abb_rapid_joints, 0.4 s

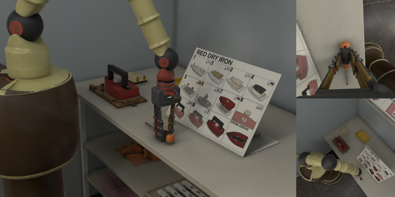R joints 58 23 40 91 0 26 -133, 310 -448 22, 0 0 -100, -96 26 0, 31. Torso joints 252. Base. Camera -667 -1412 701, 63 68 -37, 74 -68 1
MoveAbsJ [58.1,23.0,39.6,91.3,-0.1,25.8,-132.6], vmax, fine, tool0;
g_MoveTo 30.7;
Set_torso [251.6];
Set_base [0.0,0.0,0.0];

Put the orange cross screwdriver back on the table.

MoveAbsJ [58.1,22.8,39.7,91.5,0.2,25.3,-132.9], vmax, fine, tool0;
g_MoveTo 47.8;
Set_base [0.2,-0.1,0.0];
